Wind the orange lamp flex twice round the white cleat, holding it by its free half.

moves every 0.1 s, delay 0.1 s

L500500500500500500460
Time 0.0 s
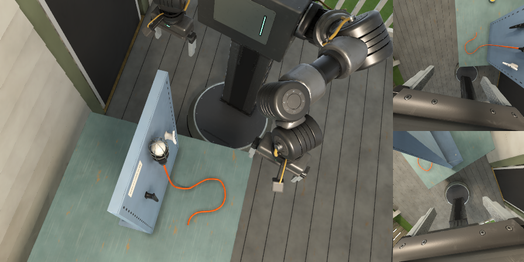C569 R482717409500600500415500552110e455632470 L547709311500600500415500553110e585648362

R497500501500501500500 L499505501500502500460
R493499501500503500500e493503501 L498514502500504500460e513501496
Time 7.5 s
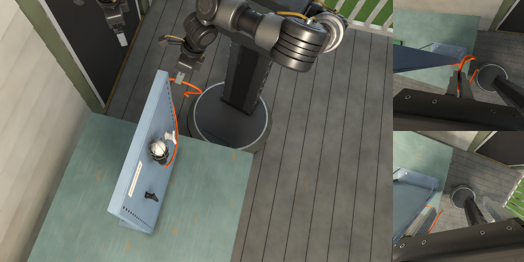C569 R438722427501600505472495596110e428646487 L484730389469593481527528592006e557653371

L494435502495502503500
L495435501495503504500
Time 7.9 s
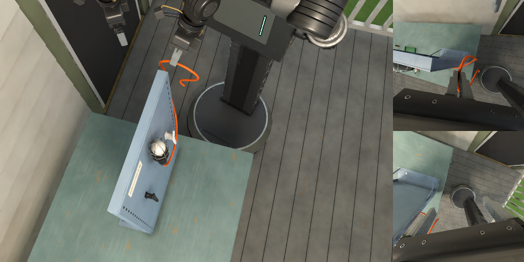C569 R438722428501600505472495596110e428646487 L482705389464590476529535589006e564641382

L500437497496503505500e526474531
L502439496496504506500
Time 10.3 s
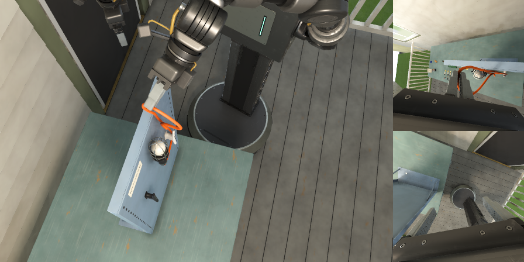C569 R438722427501600505472495596110e427646487 L472668329449571452530567568006e563641383

L496507465495500502500e497511484
L503506470496499501500e501508486
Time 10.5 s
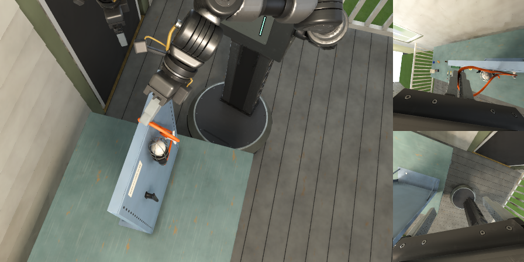C569 R438722427501600505472495596110e427646487 L470669324448570451530569566006e562642382

L515503477497499499500e509502490
L524501483498498498500e515498493
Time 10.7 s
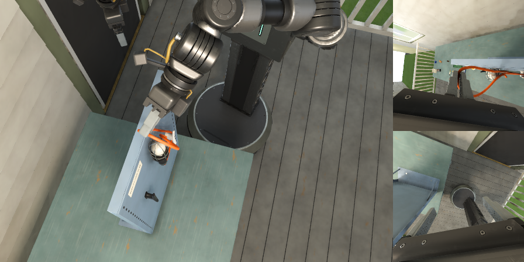C569 R437722427501600505472495596110e427646487 L472671317449569449530570565006e562644378

L530499486499498497500e518495495
L529501486500498497500e517496494
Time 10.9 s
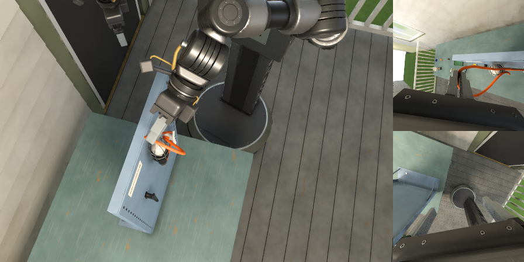C569 R438722427501600505472495596110e427646487 L477671314451570448531570565006e566643377

L527504482500498497500e515498492
L523507479500498497500e513502491
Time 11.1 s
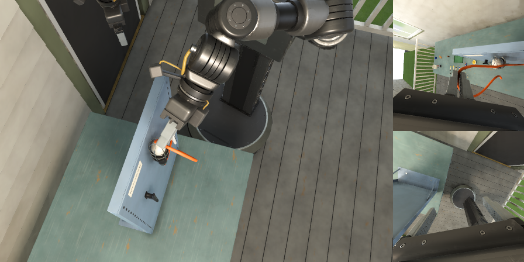C569 R438722428501600505472495596110e427646487 L481672312453571448532569565006e567643376

L520511473500498498500
L516514467500498498500
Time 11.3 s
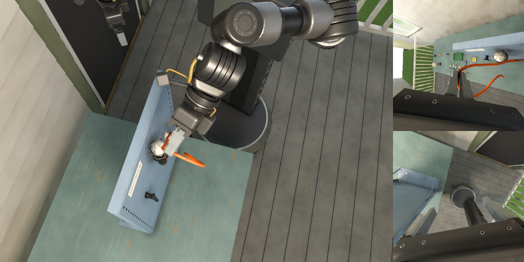C569 R438722428501600505472495596110e427646487 L486675307455573448534567566006e570644373

L513519462
L511524458500499499500e494523474
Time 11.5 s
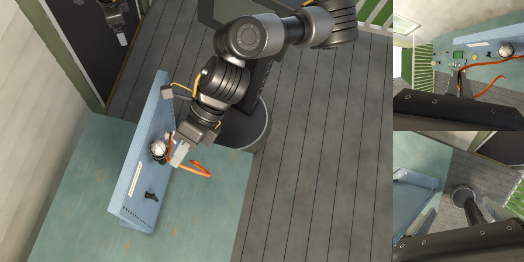C569 R438722428501600505472495596110e428646487 L488679301456574449534566566006e569647370

L511531454501499500500e494529469
L513538450502498500500e494533468
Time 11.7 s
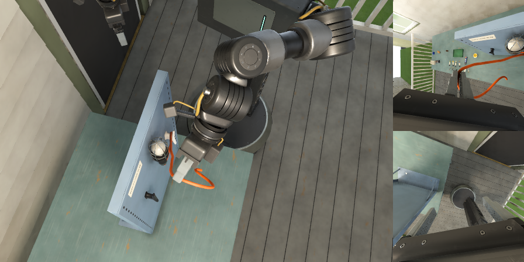C569 R438722428501600505472495596110e428646487 L489684293457575450535565567006e568652364

L516546449502498500500e499532469
L518551451502498500500e501535468
